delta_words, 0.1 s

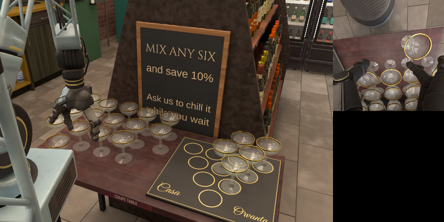R -297 567 886, 0 100 0, -84 0 54, 101, tips 0 -64 176, 30 124 157, 0 61 178, -30 124 157. Base. Camera 721, 1 48 88, 100 -2 0

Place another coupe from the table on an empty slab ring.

R left 54 down 4 away 12 tipaway 1 cw 1 close 1t500500500i500501500m500500500r500500500 B500500500
